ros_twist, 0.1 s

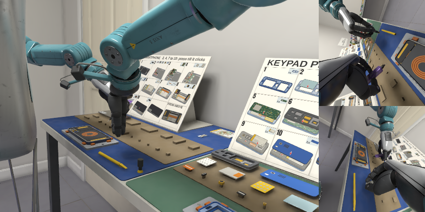R 325 -70 78, 1 3 -100, 54 84 3, 1, tips 16 39 124, 25 55 125, 6 55 125. L 430 91 80, 53 3 -84, -12 99 -3, 8, tips 18 -30 107, 19 -62 108, 6 -45 63. Base. Camera 34 -585 252, 62 77 -19, 78 -62 4

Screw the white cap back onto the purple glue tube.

right_twist: {linear: {x: 0.068, y: 0.001, z: 0.077}, angular: {x: 0.45, y: -0.13, z: 0.44}}
right_gripper: {position: 0.000}
right_thumb: {thumb_x: 0.000, thumb_y: 0.000, thumb_z: 0.000}
right_index: {index_x: 0.000, index_y: 0.000, index_z: 0.000}
right_middle: {middle_x: 0.000, middle_y: 0.000, middle_z: 0.000}
left_twist: {linear: {x: -0.001, y: -0.013, z: 0.014}, angular: {x: -0.41, y: 0.41, z: 0.40}}
left_gripper: {position: 0.000}
left_thumb: {thumb_x: 0.000, thumb_y: 0.000, thumb_z: 0.000}
left_index: {index_x: 0.000, index_y: 0.000, index_z: 0.000}
left_middle: {middle_x: 0.000, middle_y: 0.000, middle_z: 0.000}
cmd_vel: {linear: {x: 0.000, y: 0.000}, angular: {z: 0.00}}
